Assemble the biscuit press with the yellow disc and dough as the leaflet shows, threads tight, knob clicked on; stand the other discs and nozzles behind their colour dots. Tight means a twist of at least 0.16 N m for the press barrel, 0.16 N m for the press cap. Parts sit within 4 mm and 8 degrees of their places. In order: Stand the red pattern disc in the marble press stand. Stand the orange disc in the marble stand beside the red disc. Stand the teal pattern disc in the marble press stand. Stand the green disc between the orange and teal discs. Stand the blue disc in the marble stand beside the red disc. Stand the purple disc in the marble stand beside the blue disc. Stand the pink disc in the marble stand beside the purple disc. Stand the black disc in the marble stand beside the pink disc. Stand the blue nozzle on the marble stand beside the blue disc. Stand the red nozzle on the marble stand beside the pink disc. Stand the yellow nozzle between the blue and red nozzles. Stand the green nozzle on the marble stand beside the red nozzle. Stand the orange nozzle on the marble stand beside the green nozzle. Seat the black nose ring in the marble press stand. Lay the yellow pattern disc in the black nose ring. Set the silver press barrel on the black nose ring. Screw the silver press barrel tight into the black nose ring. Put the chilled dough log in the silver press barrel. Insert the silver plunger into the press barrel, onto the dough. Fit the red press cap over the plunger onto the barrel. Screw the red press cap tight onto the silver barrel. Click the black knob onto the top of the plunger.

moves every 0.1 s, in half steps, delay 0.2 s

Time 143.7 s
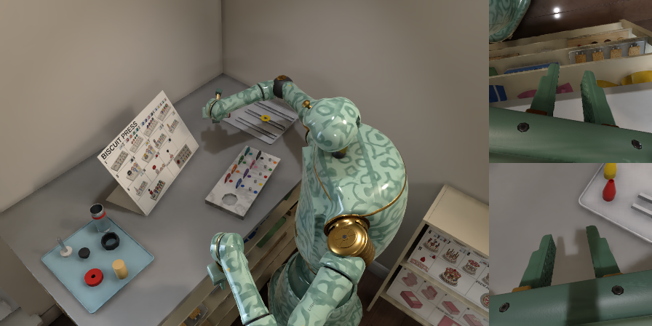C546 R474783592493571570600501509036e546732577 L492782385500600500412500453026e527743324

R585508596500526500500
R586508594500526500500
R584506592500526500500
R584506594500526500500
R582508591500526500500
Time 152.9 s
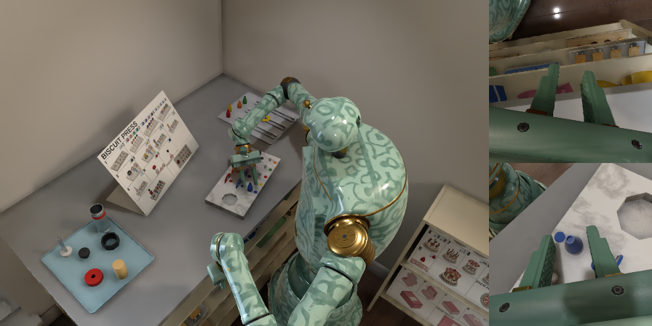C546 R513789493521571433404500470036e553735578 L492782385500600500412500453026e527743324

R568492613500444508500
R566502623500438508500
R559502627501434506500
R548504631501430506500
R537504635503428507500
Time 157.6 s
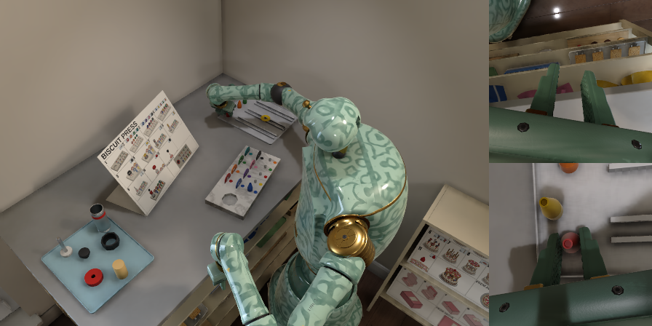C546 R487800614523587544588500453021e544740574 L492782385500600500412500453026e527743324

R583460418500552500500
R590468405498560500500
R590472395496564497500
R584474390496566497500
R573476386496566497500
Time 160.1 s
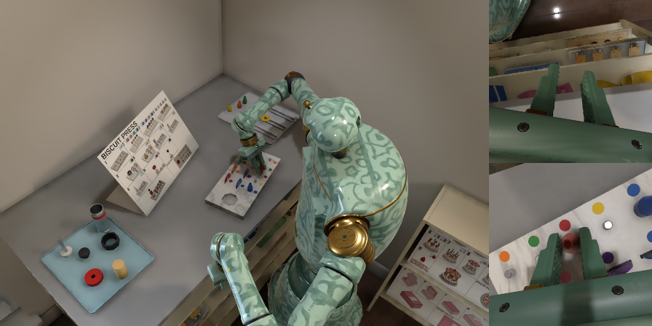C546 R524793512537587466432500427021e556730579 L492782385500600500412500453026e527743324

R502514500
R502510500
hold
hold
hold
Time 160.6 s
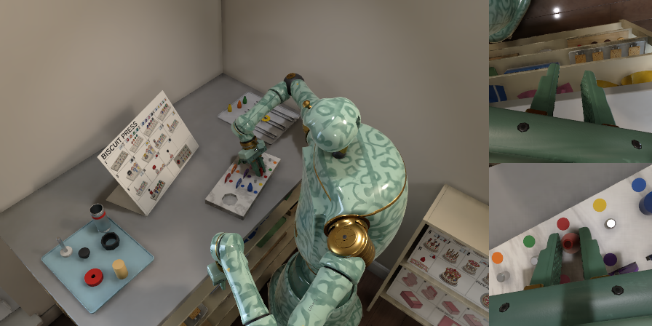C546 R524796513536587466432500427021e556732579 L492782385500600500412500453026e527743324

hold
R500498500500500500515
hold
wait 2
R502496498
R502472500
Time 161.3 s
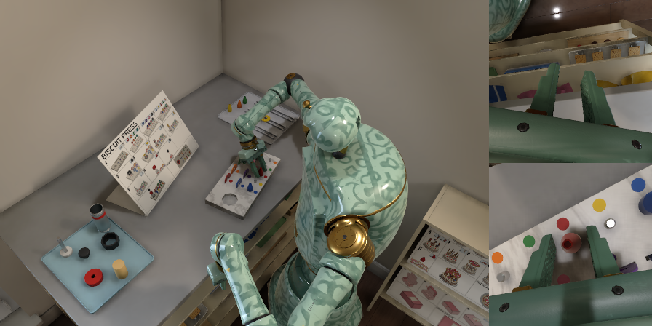C546 R524796513536587466432500427036e556732579 L492782385500600500412500453026e527743324

R503446507500494500500
R509440538500474500500
R516450574500450500500
R519474600500432500500
R519494614500422498500
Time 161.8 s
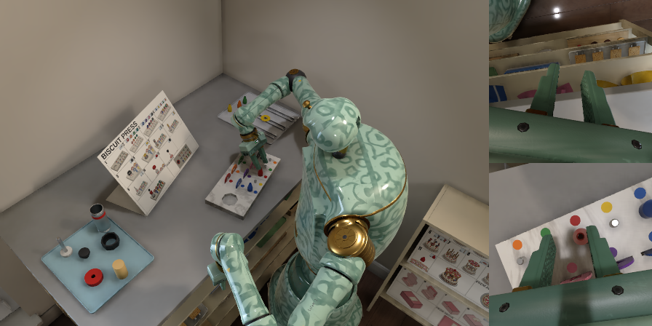C546 R525787516539587469438500422036e557728580 L492782385500600500412500453026e527743324

R514504617502420498500
R509504620502418498500
R502504616502418498500
R494504617502418498500
R486506613502418498500
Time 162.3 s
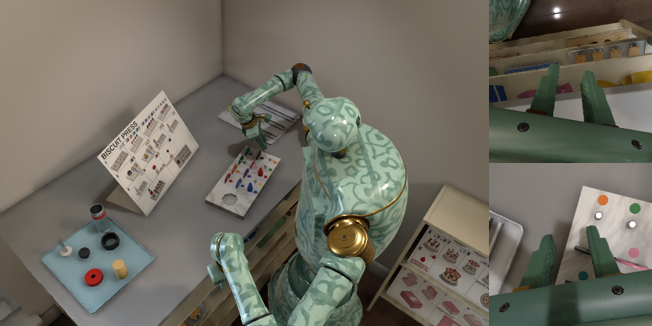C546 R528785547549587503507499400036e562722581 L492782385500600500412500453026e527743324

R480504612502418498500
R474504611502418500500
R467504608502418500500e532478502
R459504604502418500500
R452502601502418500500
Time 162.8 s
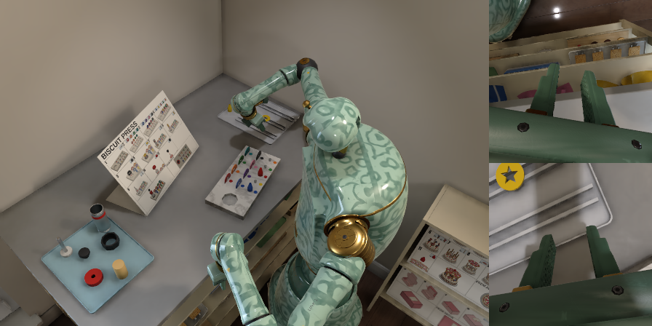C546 R523786576535587535571499430036e567715581 L492782385500600500412500453026e527743324

R447504598502418500500
R441502595502418502500
R435502591502418502500
R432502589502418502500
R431502582502422502500
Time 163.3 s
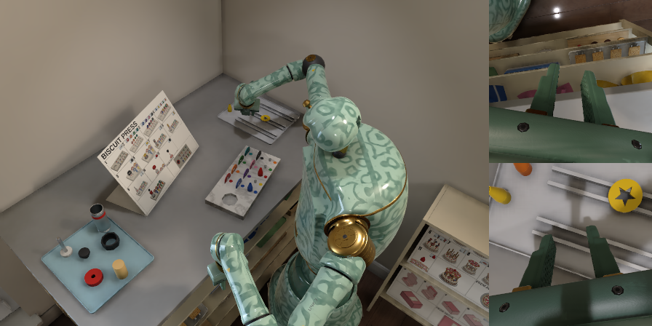C546 R509788601503587549600499495036e573712581 L492782385500600500412500453026e527743324

R433500575502428502500
R441500562504438503500
R454500546504452503500
R477500526502472502500
R492498511
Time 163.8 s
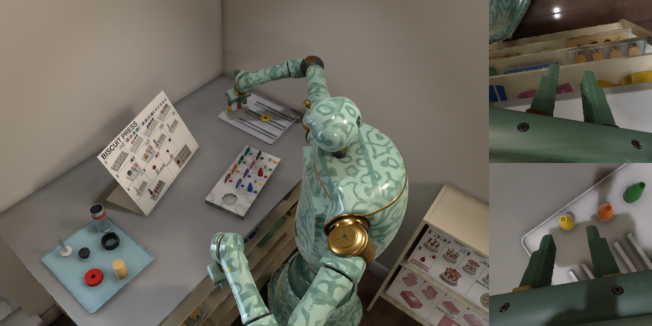C546 R492789620473587542584500554036e572713581 L492782385500600500412500453026e527743324

hold
hold
R490514508500490502500
R483528515500482502500
R488542512500486500500
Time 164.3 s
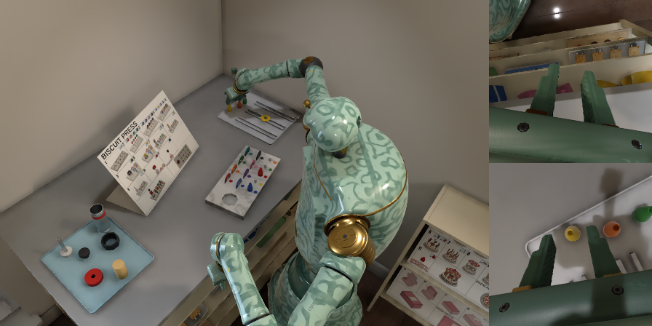C546 R490789622469587539579500562036e571714582 L492782385500600500412500453026e527743324

R495550505
R500548500
R500540498
R502522500
hold
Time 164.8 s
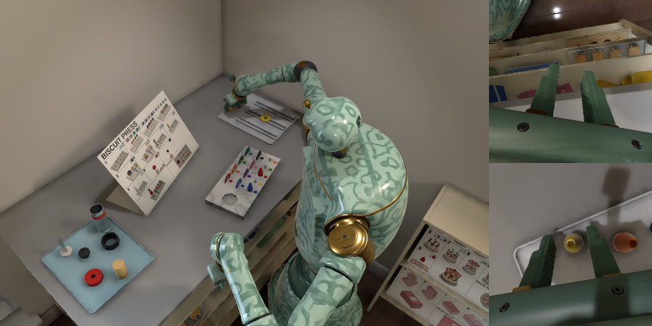C546 R487799624466587536573501568036e567719582 L492782385500600500412500453026e527743324

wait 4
R502498500
hold
hold
hold
R500498500500500502477
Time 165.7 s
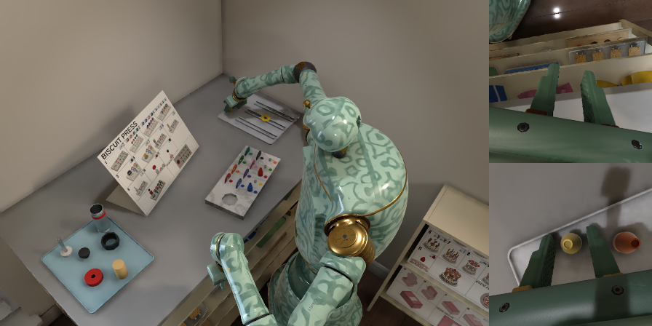C546 R488802624466587536574501568036e566720582 L492782385500600500412500453026e527743324

hold
hold
hold
R503486493500504498500
R508464481500512498491
R514454458500530500500
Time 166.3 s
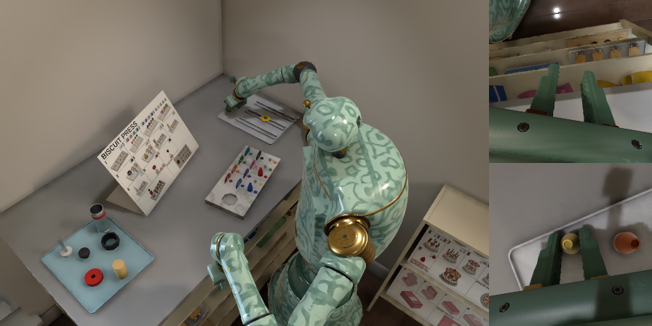C546 R488802624465586536574501568021e566719582 L492782385500600500412500453026e527743324

R522460427500554500500
R527468403500570498500
R531472390500578498500
R537474383498584498500
R537476381498584498500
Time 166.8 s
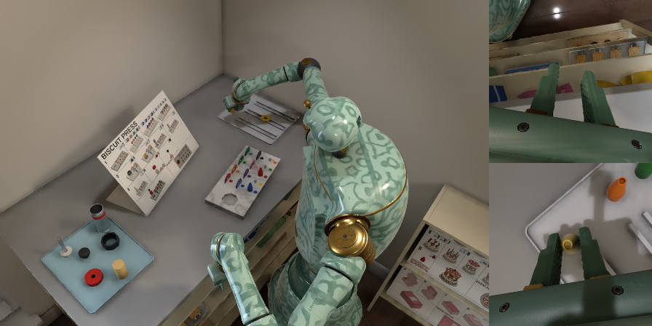C546 R492793610480587546592501538021e569716582 L492782385500600500412500453026e527743324

R536478379499584496500
R536480379501582496500
R534482378501580496500
R534486376498582498500e434524483
R533488372498584498500e438506484
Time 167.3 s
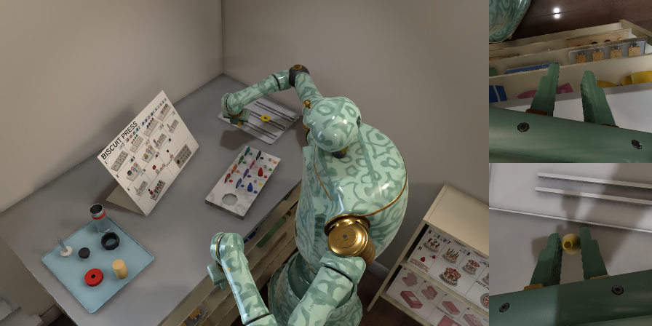C546 R502786579517587547594501465021e558724580 L492782385500600500412500453026e527743324

R531488370498584498500e444488485
R532490366496584497500e450486484
R532492368496584497500e462490487
R532494366496586497500
R529496363496586497500
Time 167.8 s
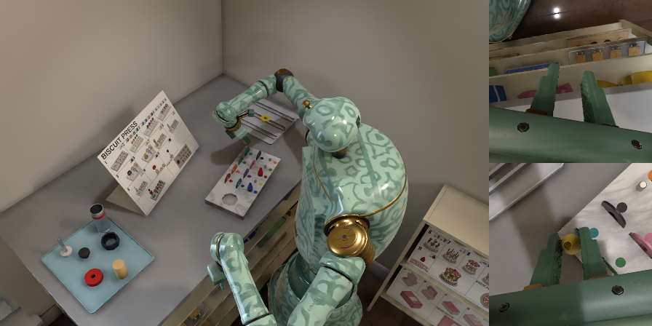C546 R509783549542587526552501415021e543725576 L492782385500600500412500453026e527743324

R526500365496586497500
R523506372496582497500
R520518388496572499500
R511536431496544499500
R506544471496520501500
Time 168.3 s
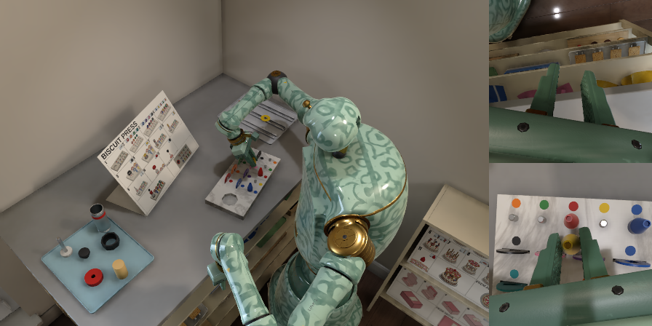C546 R517783512549586486472500404021e537726574 L492782385500600500412500453026e527743324

R502530492
hold
R500500500500500500500
hold
R500502498
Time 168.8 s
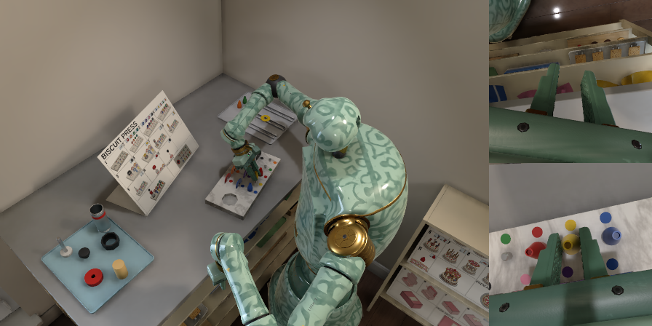C546 R519790503545586475453498412021e538730573 L492782385500600500412500453026e527743324

R500510498502500500500
R502518498504500499500
R502518500
R500514500
R500514500
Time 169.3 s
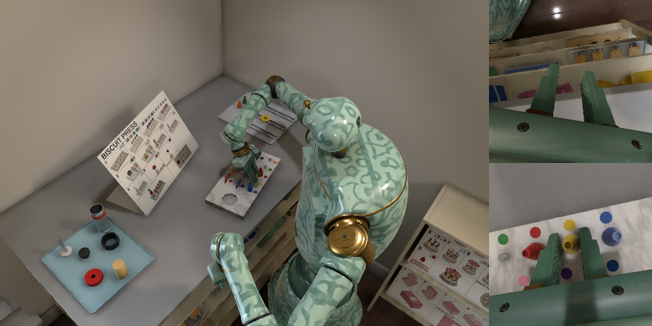C546 R519792503545586476453500412021e536731573 L492782385500600500412500453026e527743324

R502514500
hold
R500502500
hold
hold
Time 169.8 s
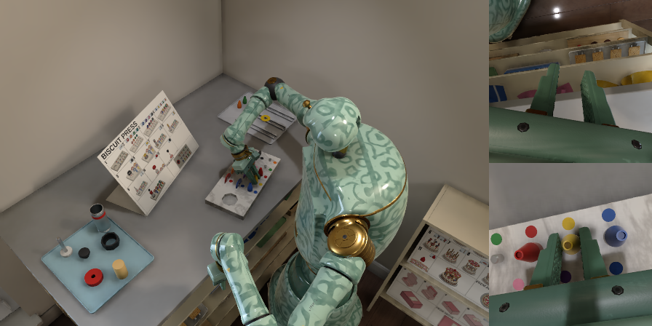C546 R519796503546586477453501412021e536732572 L492782385500600500412500453026e527743324

R500502498500500500511
hold
hold
R502498500
R502488502
R502462502
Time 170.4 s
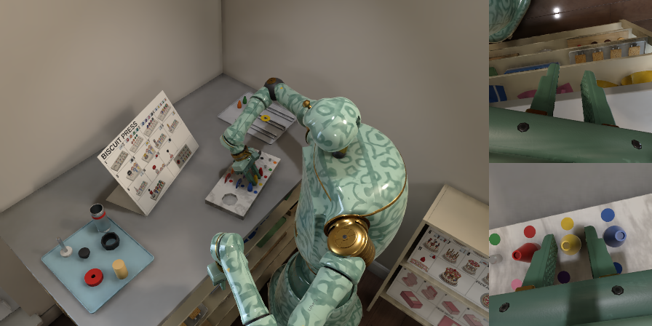C546 R519796502546586477453501412032e536733572 L492782385500600500412500453026e527743324

R499442514500494502500
R498442555500478500500
R496458597500460500500
R494480625500448500500
R494498637500444500500
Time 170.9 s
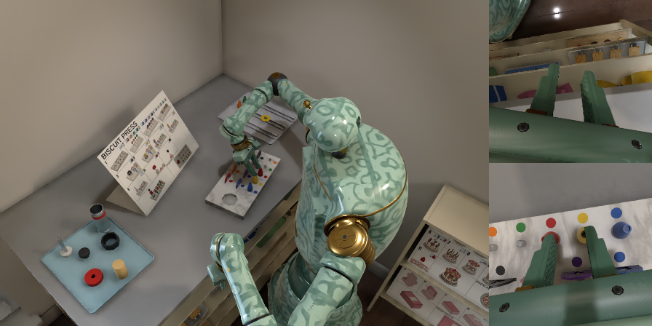C546 R519787507546586479459500409032e538728574 L492782385500600500412500453026e527743324

R493504641500442498500
R493504643502440498500
R492506645502440498500
R492506645502442500500
R491506643502442500500
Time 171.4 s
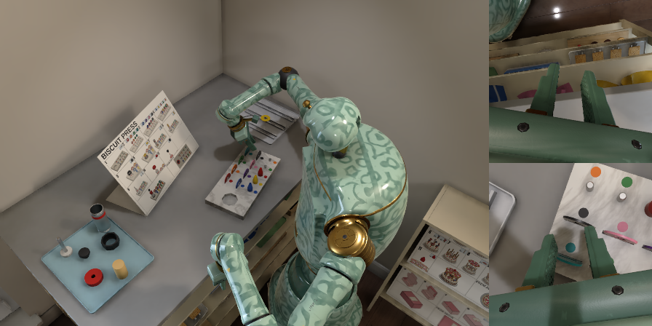C546 R517785542551586503507499400032e549724578 L492782385500600500412500453026e527743324

R489504640502442500500
R489504642502440500500
R488504644502440500500
R489504642504440501500
R487502640504442503500
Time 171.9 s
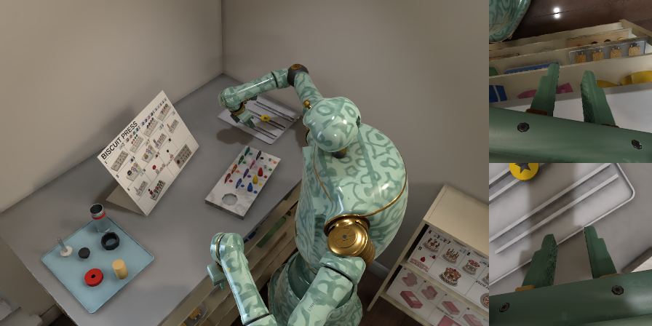C546 R513787579543586527555498417032e559722581 L492782385500600500412500453026e527743324

R485502640502442502500
R485504640502440500500
R486504638502440500500
R488502626502446502500
R491500598504458503500
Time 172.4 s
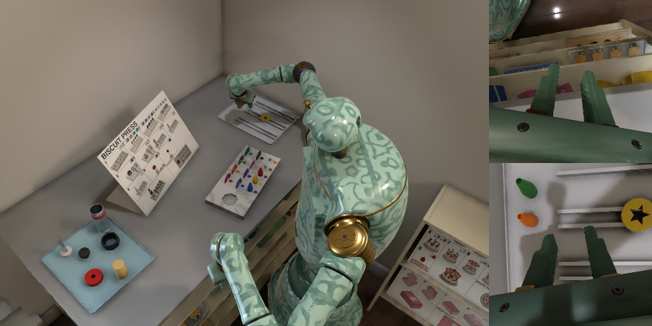C546 R509788618521587545592498460032e565720581 L492782385500600500412500453026e527743324

R495500568504470503500
R496498534502484502500
R500498512502492500500
hold
hold
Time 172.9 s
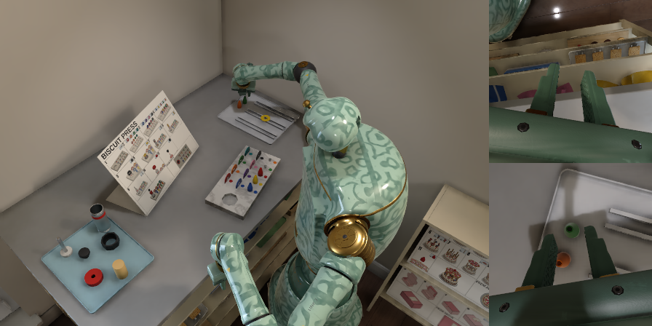C546 R507789637507587549599500486032e566720582 L492782385500600500412500453026e527743324

R503512517502510502504
R505526529503518505500
R502540523502514502500
R500548508
R500548500
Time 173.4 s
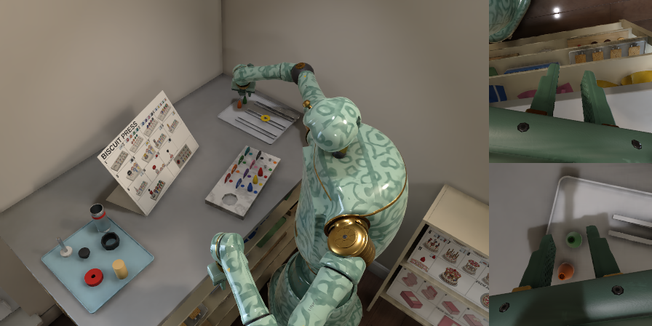C546 R507791640509586550598501481036e564721581 L492782385500600500412500453026e527743324

R502540500
R500524500
R502506500
hold
hold
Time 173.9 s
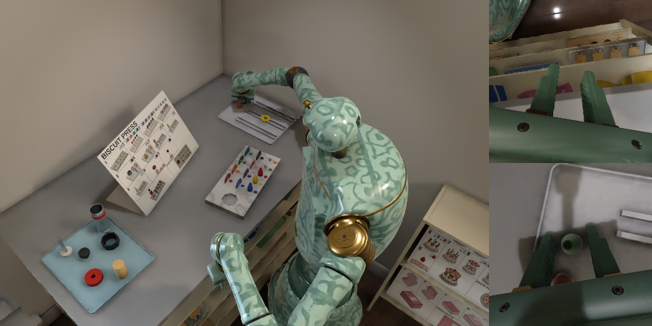C546 R507802641510586550598501479036e559725581 L492782385500600500412500453026e527743324

R500498500500500500477
hold
hold
hold
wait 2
R500496500
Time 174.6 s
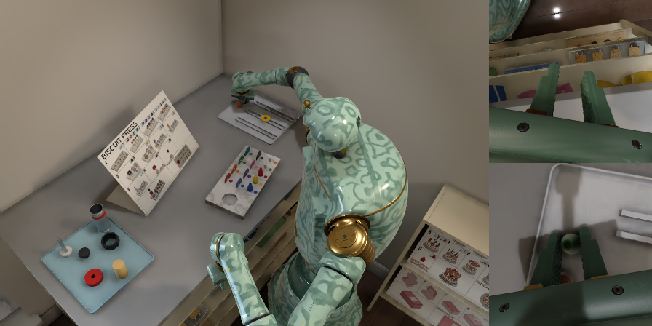C546 R507802641510586550598501479020e559725581 L492782385500600500412500453026e527743324

R500472498500500500492
R503444494500504500500
R510428471500516500500
R516432440500530500500
R522454407500548500500
R527480383498562500500
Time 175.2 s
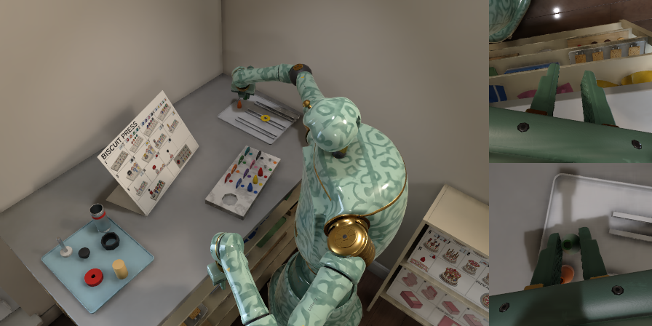C546 R508794640511586550597501476020e563721581 L492782385500600500412500453026e527743324

R529494373498568498500
R529496369496570497500
R528496367496570497500
R528496365496570497500
R528498367498568498500
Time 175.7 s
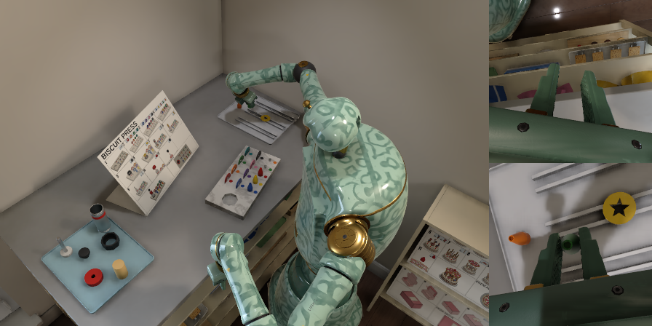C546 R514786613532586540575503434020e565719581 L492782385500600500412500453026e527743324

R526498365496570497500
R525496360496570497500
R525496362496570497500
R525496362496570499500
R522496364496570499500
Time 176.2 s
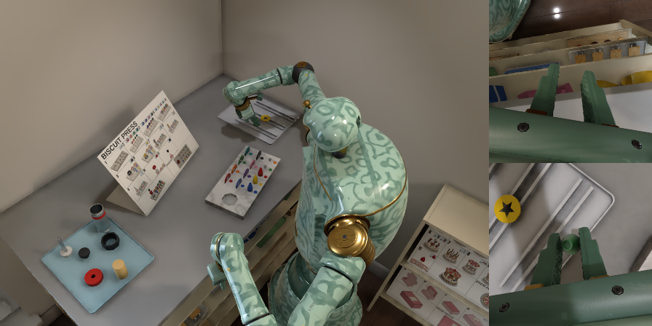C546 R522785575550586510517502401020e564720581 L492782385500600500412500453026e527743324

R521496361496570499500
R521496361496570499500e512502500 Le500500500
R518502367496568499500
R515510381496562499500
R511530423496542499500
